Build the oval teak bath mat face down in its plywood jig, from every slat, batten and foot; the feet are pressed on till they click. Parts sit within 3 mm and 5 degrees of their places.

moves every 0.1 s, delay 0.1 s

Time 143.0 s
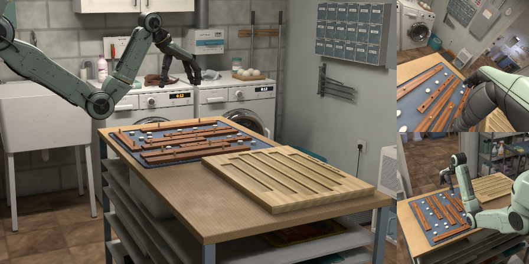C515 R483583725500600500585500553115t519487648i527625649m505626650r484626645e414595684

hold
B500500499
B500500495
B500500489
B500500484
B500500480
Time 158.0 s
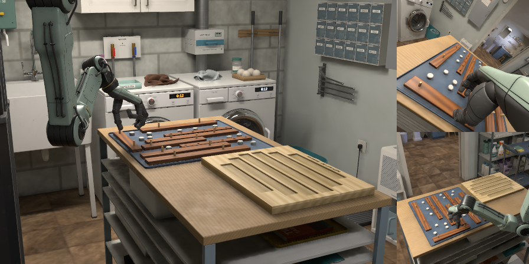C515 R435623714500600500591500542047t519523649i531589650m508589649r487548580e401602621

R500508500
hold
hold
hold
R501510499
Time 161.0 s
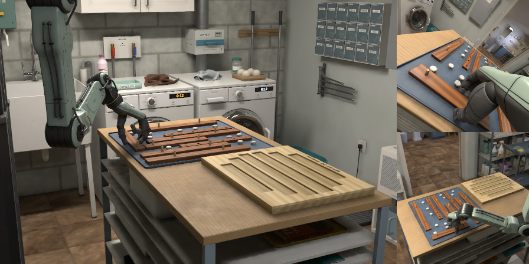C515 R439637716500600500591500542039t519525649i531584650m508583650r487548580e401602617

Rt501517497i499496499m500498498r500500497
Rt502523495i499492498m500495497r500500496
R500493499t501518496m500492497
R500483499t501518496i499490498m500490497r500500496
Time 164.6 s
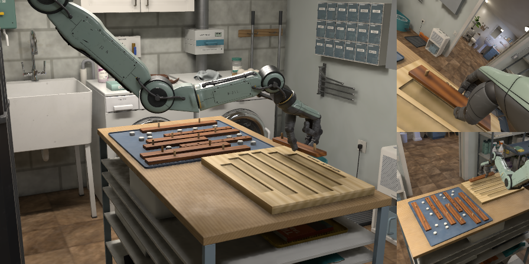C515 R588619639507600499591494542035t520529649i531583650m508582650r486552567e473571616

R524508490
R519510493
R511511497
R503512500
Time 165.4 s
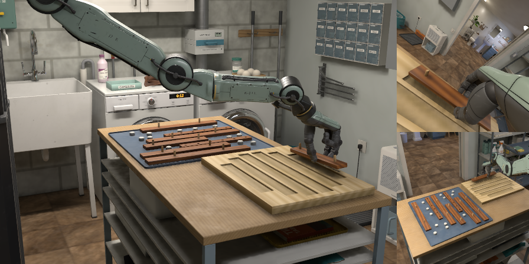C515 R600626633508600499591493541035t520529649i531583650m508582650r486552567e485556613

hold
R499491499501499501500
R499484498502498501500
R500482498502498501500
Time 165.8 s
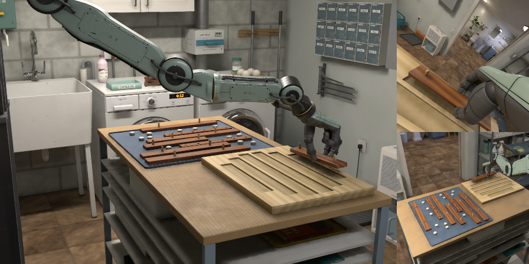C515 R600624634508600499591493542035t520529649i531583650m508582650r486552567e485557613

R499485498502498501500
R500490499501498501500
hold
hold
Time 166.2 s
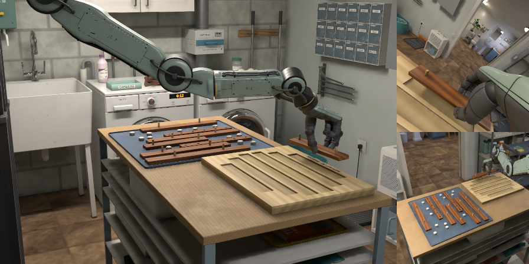C515 R600618633507600502589493544035t520529649i531583650m508582650r486552567e485556612

hold
R500500500
R500505500e500506500
R500512500e499514500
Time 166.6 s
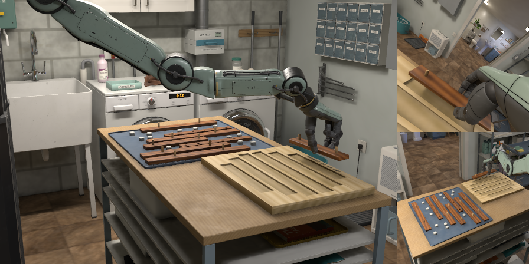C515 R600619633507600502589493545035t520529649i531583650m508582650r486552567e486556612

R500517500e499518500
R500515500e500517500
R500509500e500511500
Re500503500
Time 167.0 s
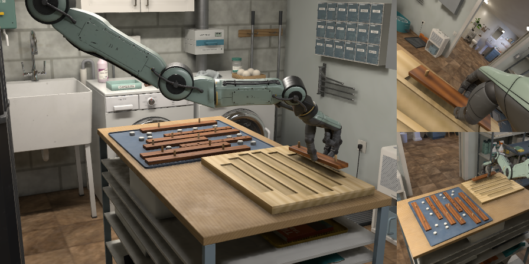C515 R600626633507600502589493545035t520529649i531583650m508582650r486552567e486562612

hold
hold
hold
hold
R499505500
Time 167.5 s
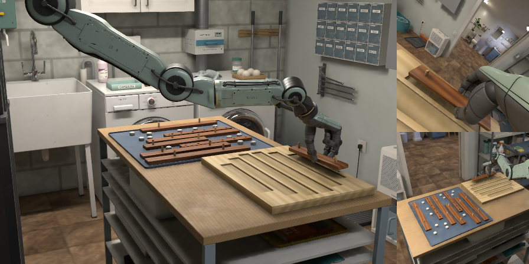C515 R600626633507600502589493545035t520529649i531583650m508582650r486552567e486563612

R498510499
R498509499
R499506500
R498504501
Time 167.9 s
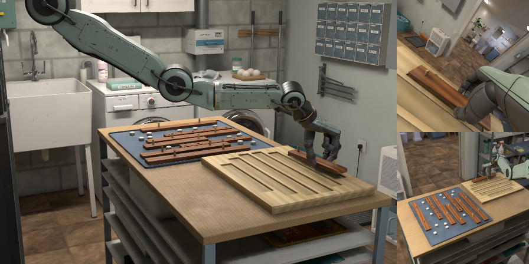C515 R599629633507600502589493545035t520529649i531583650m508582650r486552567e485564612

R496501502
R497501502
R499502501
hold
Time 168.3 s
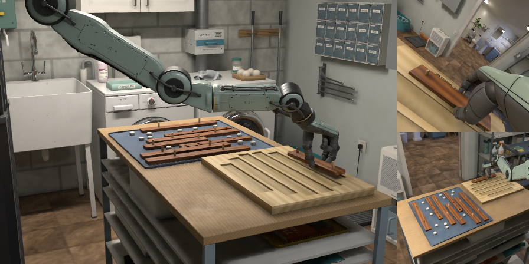C515 R599630633507600502589493544035t520529649i531583650m508582650r486552567e484565612

R500501500
hold
hold
Rt500514497i499493498m499494498
Rt500505499i500498499m500498499
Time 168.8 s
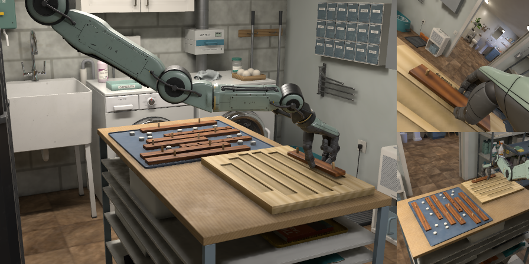C515 R599631633507600502589493544036t520528649i531583650m508583650r486552567e485565612

Rt500499500i500501500m500501500
hold
Rt500499500i500501500m500501500
hold
Rt500497500i500503500m500503500
Rt500498500m500503500r500499502
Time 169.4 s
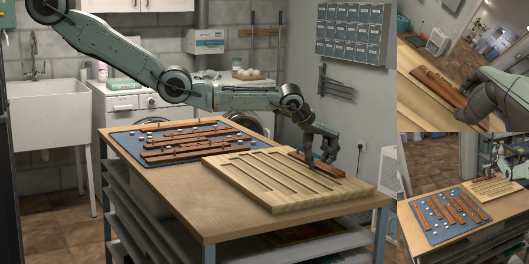C515 R599631633507600502589493545039t520527649i531585650m508584650r486552567e485565612

Ri500502500r501497507
Rr501497508
Rr501498508
Rr500499506
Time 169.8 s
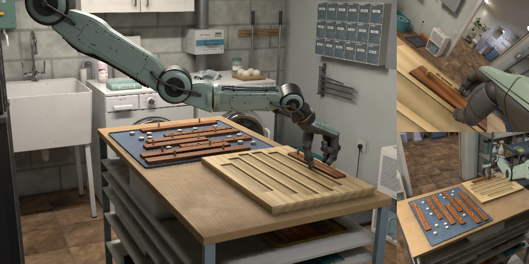C515 R599631633507600502589493545043t520525649i531587650m508587650r487549573e485565612

hold
hold
R499489501r500500501
R497479503
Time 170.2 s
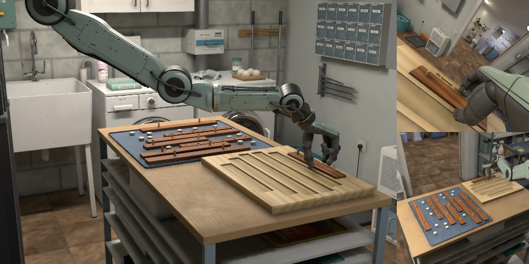C515 R599631633507600502589493545044t520525649i531587650m508587650r487548579e485565612

R489476513500498500500
R481478524500495500500
R473484533500492501500
R468491539500489501500
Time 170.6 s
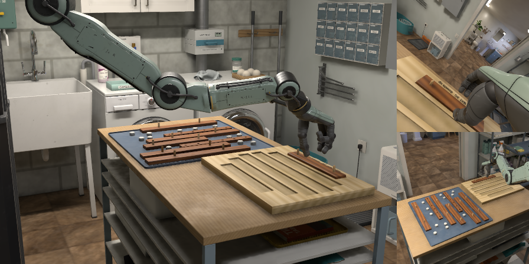C515 R594621639507600502588493548044t520525649i531587650m508587650r487548579e480571614

R466497542500487501500
R465500543500486502500
R465500543500485502500
R465500543500485501500
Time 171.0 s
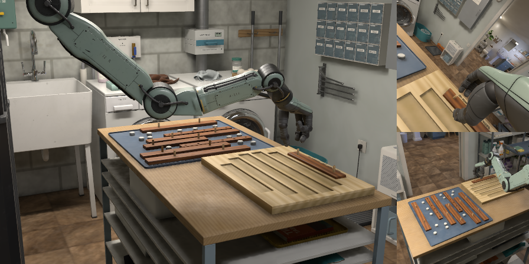C515 R579618657506600503577494563044t520525649i531588650m508587650r487548579e472579620

R464501543500486501500
R464500543500486501500
R465500543500486501500
R466500543500486501500
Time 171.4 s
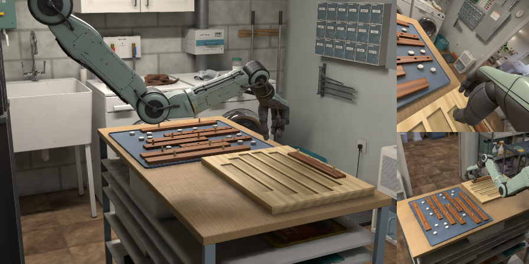C515 R564618676505600503562495578044t520525649i531588650m508587650r487548579e466584627

R465501542500486502500
R465500542500486501500
R466500542500486501500
R466500542499486501500
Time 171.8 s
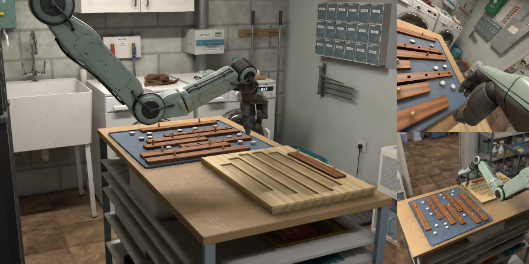C515 R548618695503600503544496590044t520525649i531588650m508587650r487548579e461586634

R466500542499486501500
R465500542500486501500
R465500542500487501500
R466499542500487501500
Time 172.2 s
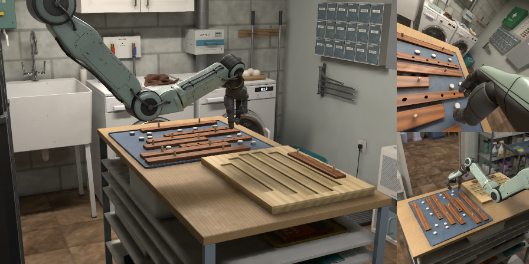C515 R533619714502600502523498597044t520525649i531588650m508587650r487548579e458585642

R466499542500486500500
R465500542500486500500
R465500542500486501500
R465499542500487501500
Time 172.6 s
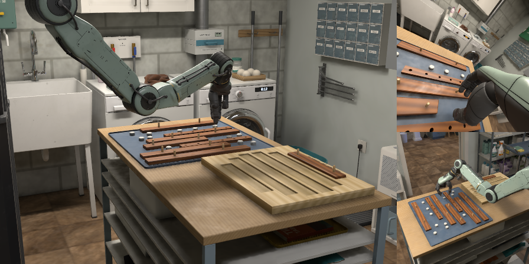C515 R517619733501600501502499600044t520525649i531588650m508587650r487548579e455583652

R465500542500487500500
R466500542500486500500
R466499542500486500500
R465499542500487500500
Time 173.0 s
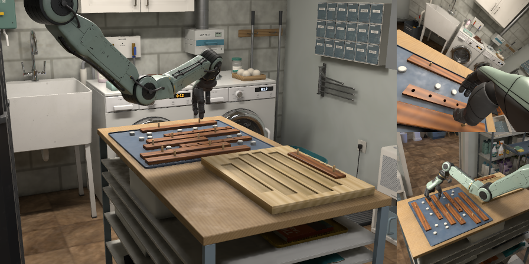C515 R502619753500600500480500598044t520525649i531588650m508587650r487548579e453576663

R466500540500487500500
R469501537501488500500
R476503529501492500500
R483505520500496500500
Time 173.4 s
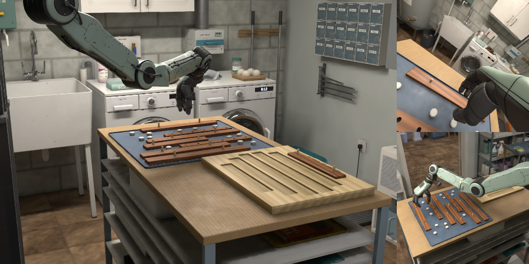C515 R487619771500600500461500592044t520525649i531588650m508587650r487548579e451566677

R491503511
R498501503
R501500500
hold
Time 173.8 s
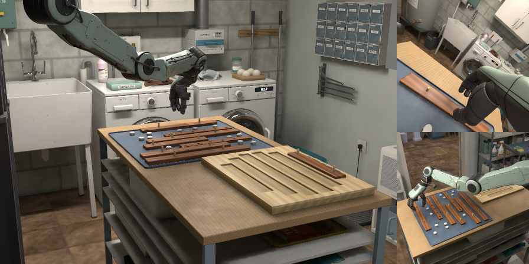C515 R482620777500600499458501591044t520525649i531588650m508587650r487548579e450561681

hold
R500503500
R500509500e500510499
R500515500e500517499
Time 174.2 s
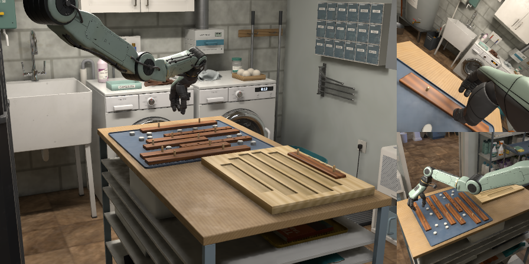C515 R482621777500600500458500591044t520525649i531588650m508587650r487548579e450561681

R500515499e500517499
R501508500e500509500
R500502500
hold
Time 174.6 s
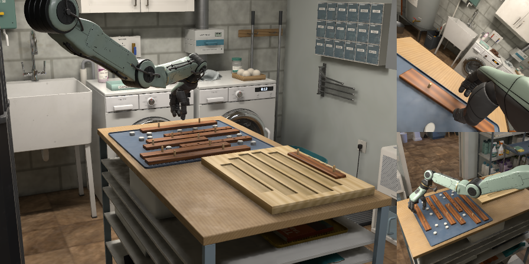C515 R482627777500600500458500591044t520525649i531588650m508587650r487548579e450567681

hold
hold
R500502500
R499511500t500498500i500502500m500502500
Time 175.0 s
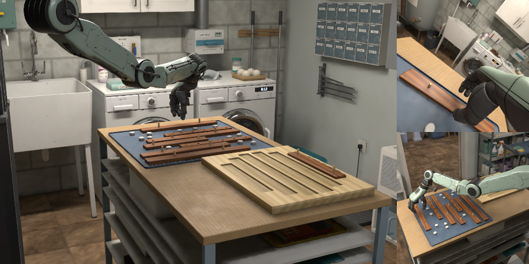C515 R482626777500600500458500591044t520525649i531588650m508587650r487548579e450567681

R498518499
R498517500
R499513500
R500508500
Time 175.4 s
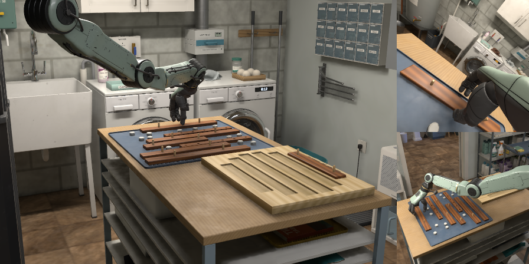C515 R481633777500600500458500591047t519523649i531589650m508589650r487548579e450567681

R501505499
R502502497
R503500494
R503500493
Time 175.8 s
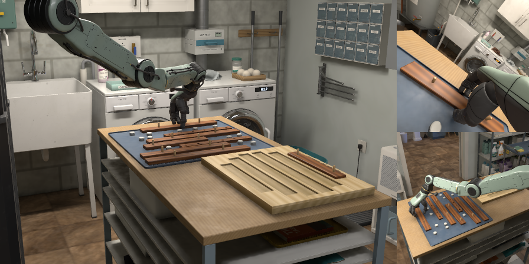C515 R482635776500600500458500591047t519523649i531589650m508589650r487548579e450567681

R503501493
R502502495
R501502498
R500504500
